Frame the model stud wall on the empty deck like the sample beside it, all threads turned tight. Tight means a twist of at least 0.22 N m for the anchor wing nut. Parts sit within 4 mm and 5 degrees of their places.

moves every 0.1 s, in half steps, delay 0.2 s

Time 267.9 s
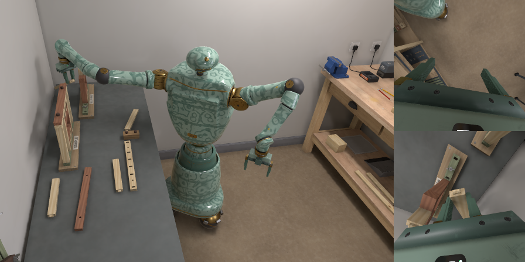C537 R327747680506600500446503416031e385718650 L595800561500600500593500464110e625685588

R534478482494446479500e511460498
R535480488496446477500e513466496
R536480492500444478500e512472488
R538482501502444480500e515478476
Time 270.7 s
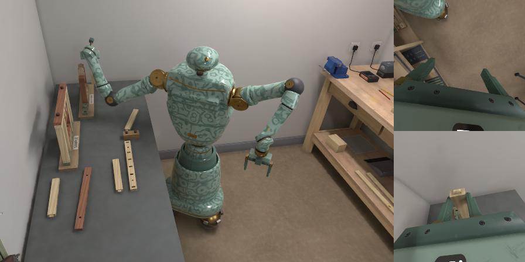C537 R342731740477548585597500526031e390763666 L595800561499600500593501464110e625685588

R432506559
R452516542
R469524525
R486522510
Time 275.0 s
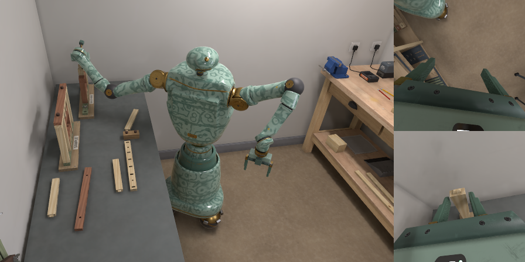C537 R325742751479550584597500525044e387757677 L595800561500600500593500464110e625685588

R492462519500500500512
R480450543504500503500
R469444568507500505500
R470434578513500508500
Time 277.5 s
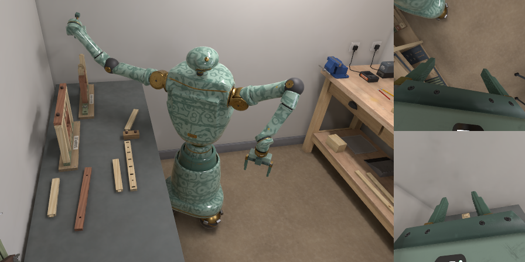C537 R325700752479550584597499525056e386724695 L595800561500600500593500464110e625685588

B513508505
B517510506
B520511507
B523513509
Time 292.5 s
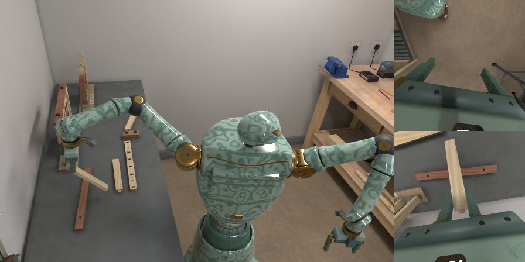C537 R382749501489599498523500403031e445695545 L665800446500600500600500498110e684685481

R507464540501550527500e527520540
R506462544503552527500e523516531
R506460548505552527500e520510522
R505460552509550526500e511512516
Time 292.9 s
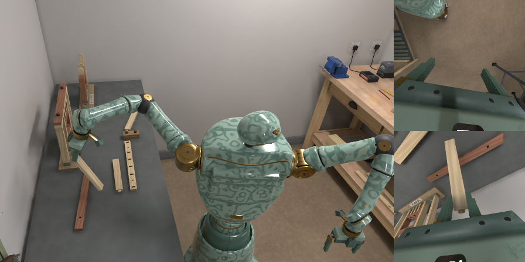C537 R384741509469595505485500401031e452699556 L665800446500600500600500498110e684685481

R502458555512550525500e504512509
R497458560514550525500e500506502
R490462565516552523500e499492496
R481464572518552522500e498476487
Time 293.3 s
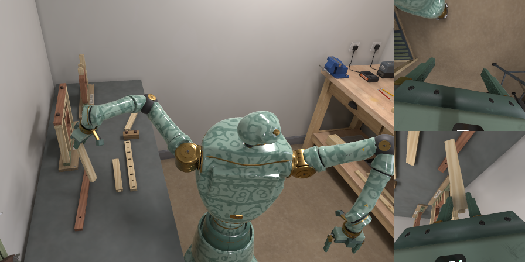C537 R385732521456586525449500414031e455702560 L665800446500600500600500498110e684685481

R461476570519546518500e486478477
R440494564518540515500e467496468
R436508551514528511500e463512471
R449512533507512505500e471522482
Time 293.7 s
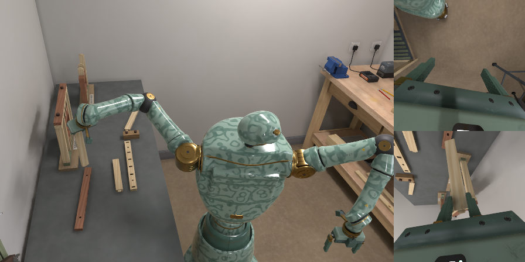C537 R379726535458575552422500437031e454699557 L666800446499600500600501498110e684685481

R470508517e483520493
R489502506e492510497
Re498504500
hold
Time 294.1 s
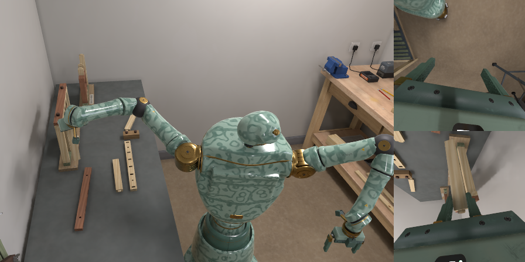C537 R370728542461571559417500445031e448702553 L665800446499600500600501498110e684685481

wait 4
R500500500
hold
hold
L500498500
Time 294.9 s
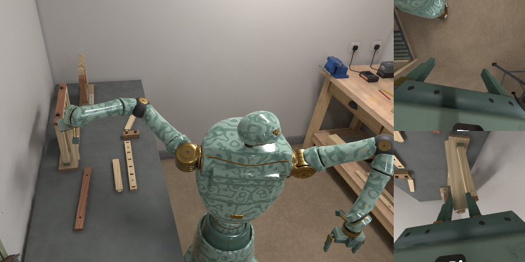C537 R369728542461571558417500444031e447703553 L665800446500600500600500498110e684685481

R500492502e511460496 L500492500e503494505
R502480502e520418491 L500478502e503484509
R503466505e520398489 L502466502e503472509
R502456502498500500500e517396485 L502456502498500500500e502464511
R500448502e516396481 L500448500e501458514
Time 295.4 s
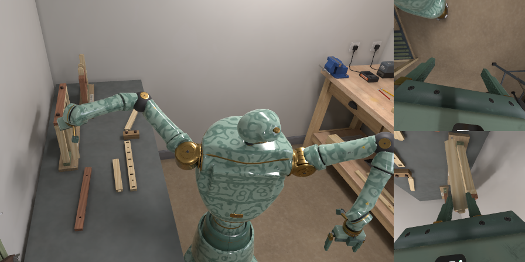C537 R370725542461571559417500445031e449694552 L665797446500600500600500498110e685683482

R498446500e514406480 L500446500e501458514
R500452500e509420485 L500452500e502462511
R500458500e506430489 L500458500e503466507
R500458500e506434489 L500460500e503466507
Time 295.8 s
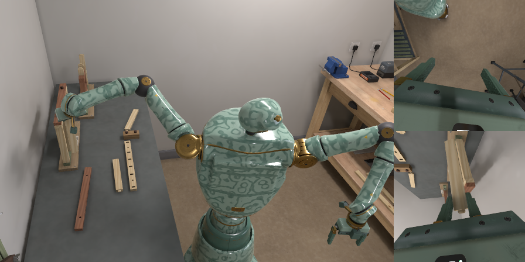C537 R369714542461571558417500445031e453673548 L665785446500600499600500497110e685674485

R500456500e506436489 L500458500e503466507
R500456500e506436489 L500458500e503466507
R500458500e504438489 L500460500e503466507
R500460500e504442491 L500462502e503466505
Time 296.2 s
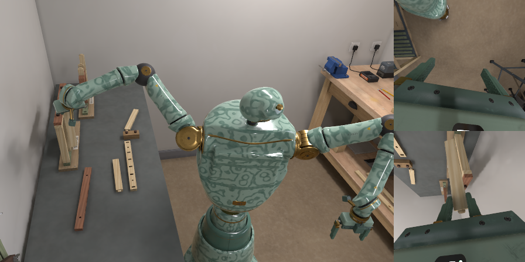C537 R369705542461571558417500445031e454658546 L665776446500600499600500497110e685666487

R500458498e503444492 L500460500e503466505
R500456498e503444492 L500458500e503464507
R500458498e501448494 L502460500e503466505
R500460500e501450496 L500462500502500500500e504468503
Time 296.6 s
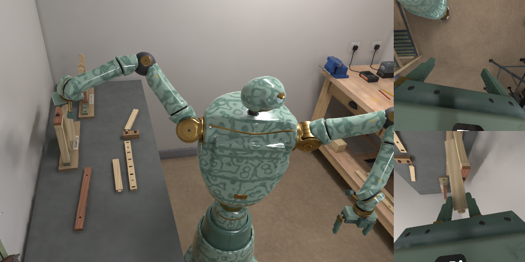C537 R369696542461571558417500445031e454645543 L665768446500600499600500497110e686659488

R500466498e498454498 L500468500e504472499
R500476498e496464499 L500478500e505478497
hold
R500498500502500500500
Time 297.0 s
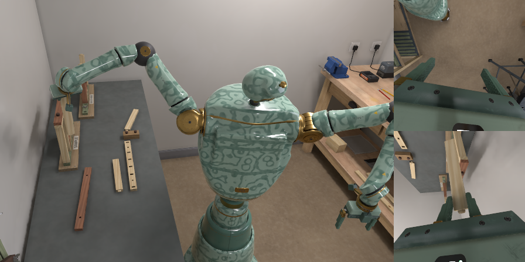C537 R370688542461571558417500445031e454634542 L665760446500600500600500497110e687652489

hold
hold
hold
hold
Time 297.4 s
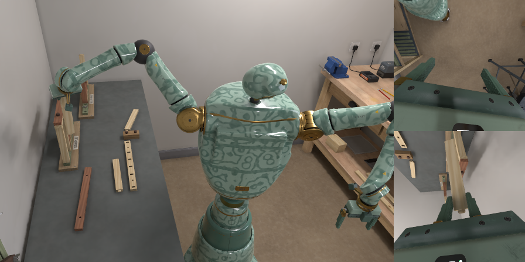C537 R369688541461571559417500445031e454632542 L665760446500600500600500497110e687651488

B496499498
B488496496
B480492492
B472490489
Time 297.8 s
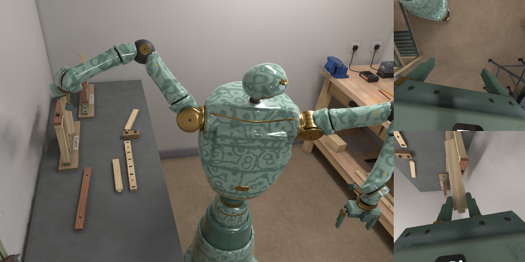C537 R369688543461571559416500445031e454632543 L665760446500600501600500497110e687651489

B465488486
B459485485
B455483483
B452483481
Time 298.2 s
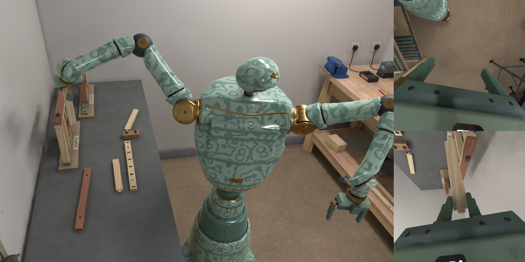C537 R366688563464571560415500448031e450632557 L658760456500600500600500494110e682651496

B449483480
B449482480
B450482481
B453483482
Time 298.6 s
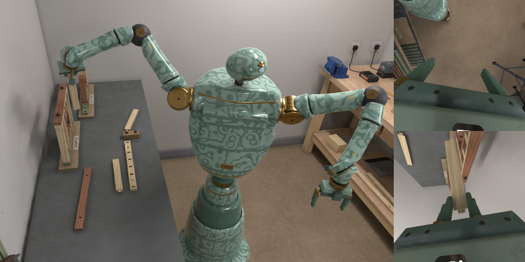C537 R361688596467571562412500453031e446632585 L647760473500600500599500488110e674651511

B457485483
B462487485
B468489488
B476491491
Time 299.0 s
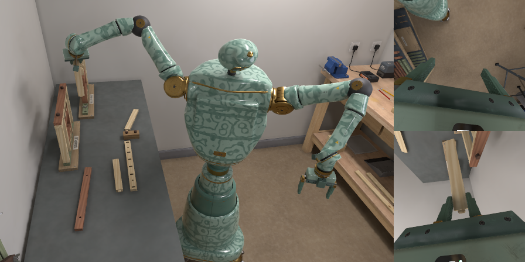C537 R359688627471571564409500458031e442632612 L637759488500600500598500483110e666651525

B484494494
B492497497
B496498498
B494496497
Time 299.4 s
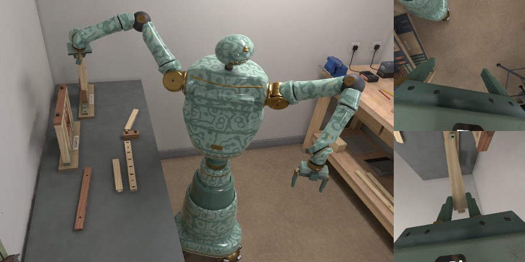C537 R358688642472571565408500460031e442632626 L633759496500600500598500480110e662651533

B487492494
B480489491
B475485489
B470482487
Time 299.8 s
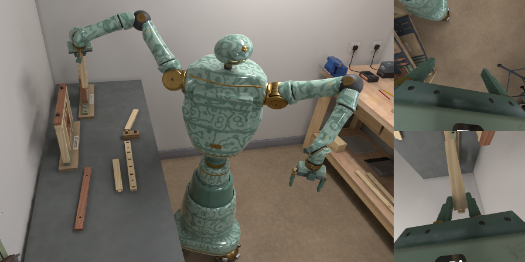C537 R358687647473571565408500461031e441632631 L631760498500600501598500479110e660651536

B465480486
B462479484
B460477483
B459476482
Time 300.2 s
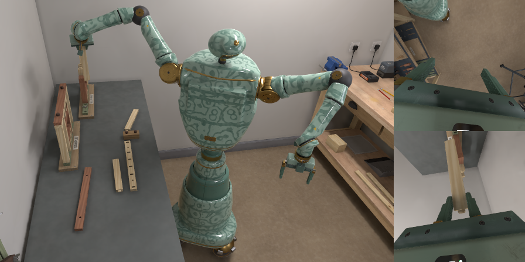C537 R355688670475571566406500465031e438632649 L622760510500600501597500475110e654651545

B458476482
B458476482
B460477483
B463478484
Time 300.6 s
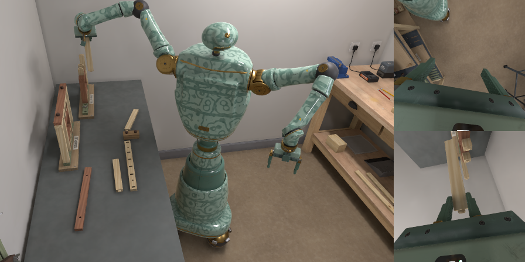C537 R353688701479571567405500470031e434632674 L611760526500600500595500470110e645651559

B467480485
B471483487
B476486490
B481489492
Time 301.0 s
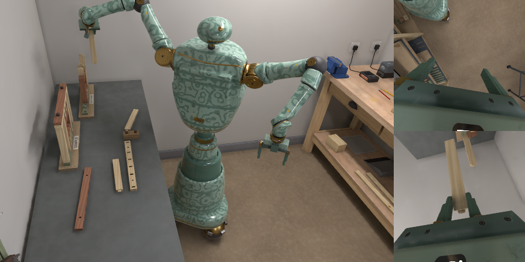C537 R353688727482571568403500475031e433632697 L602759541500600500594500465110e637651572

B488493495
B494497498
hold
hold
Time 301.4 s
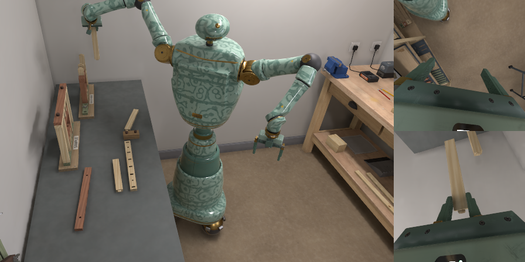C537 R353688739484571568403500477031e432632709 L598759548500600500593500463110e633651579

hold
hold
R517512507e514518533
R537524511e528542570
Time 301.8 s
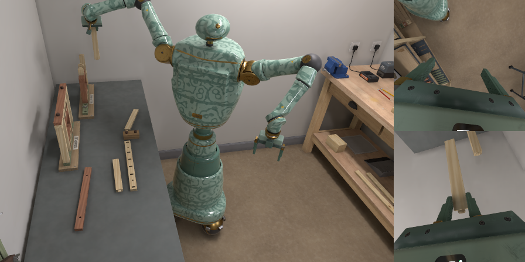C537 R353688738484571569403500477031e432632710 L598760547500600500593500463110e633651579

R556540516e539576599
R560556517e536606606
R533574510e511596571
R496586499e481564527
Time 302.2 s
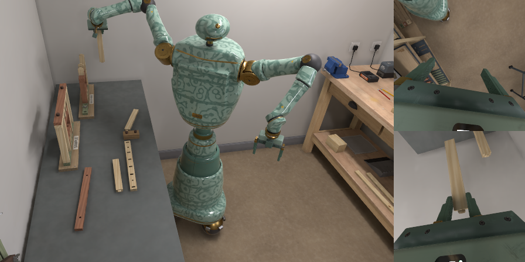C537 R362694741483571569403500476031e438641723 L598760547500600500593500463110e633651579

R461590489e449548499
R436584484e430548485
R418572481e418550473
R406558479e414552460
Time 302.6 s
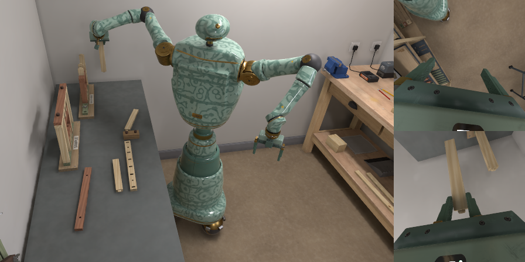C537 R359712740484571569403500477031e435657732 L598760547500600500593500463110e633651580

R403548476e418552450
R407542475e425550446
R424540480
R447540488
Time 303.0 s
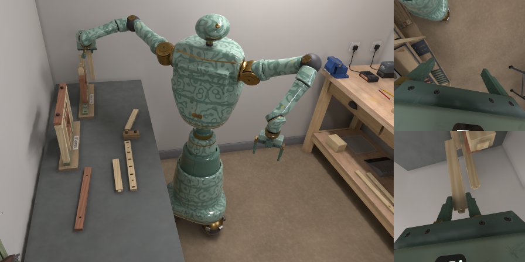C537 R339725736484571569403501477031e417668724 L598760547500600500593500463110e633651580

R472536495
R490526498
R498516500
R500510500
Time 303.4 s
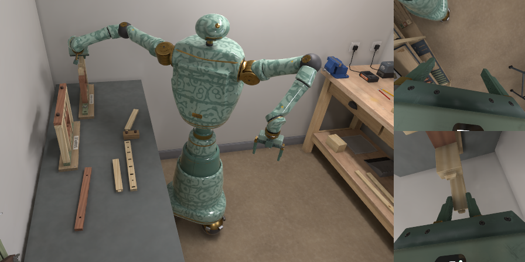C537 R329733733484571569403500477031e406676715 L598760547500600500593500463110e633651579

hold
hold
R502500500
hold
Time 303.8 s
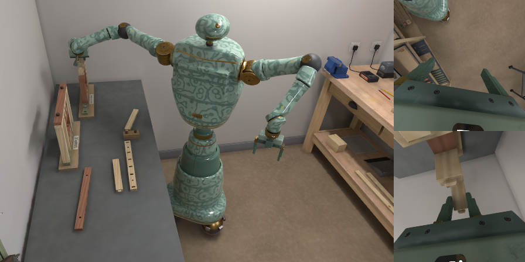C537 R329735733483571569403500476031e406677714 L598760547500600500593500463110e633651579

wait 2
R501502496
R502506490
R501508484498500500500
R501508484
R503510486
